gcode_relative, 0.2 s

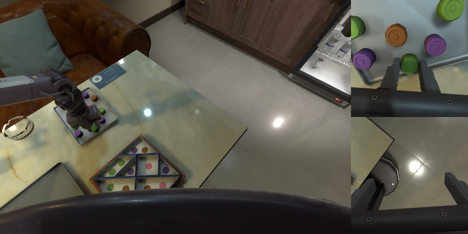R 457 -437 485, 1 0 -100, 0 -100 0, 110. L 478 350 29, 0 0 -100, 35 -94 0, 28. Base. Camera 123 -2 695, 52 -1 -86, -2 -100 0

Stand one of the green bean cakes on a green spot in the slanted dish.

T1 G91 G1 X0.3 Y0.1 Z-0.1
T2 G91 G1 X-0.7 Y-0.7 Z19.7 A0.0 B0.0 C0.0 S27.1
